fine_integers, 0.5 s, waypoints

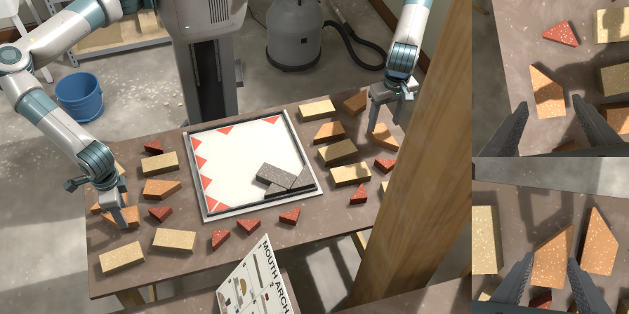R 647 -379 866, 0 0 -100, -100 3 0, 55. L 561 452 898, 0 0 -100, 4 -100 0, 72. Base. Camera 1407 -165 1980, -61 10 -78, 24 97 -6
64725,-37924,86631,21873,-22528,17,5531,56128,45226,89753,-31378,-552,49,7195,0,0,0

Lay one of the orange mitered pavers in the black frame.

65032,-31641,92043,23350,-21012,11,4529,56057,45258,89801,-31388,-555,35,7195,6,7,0
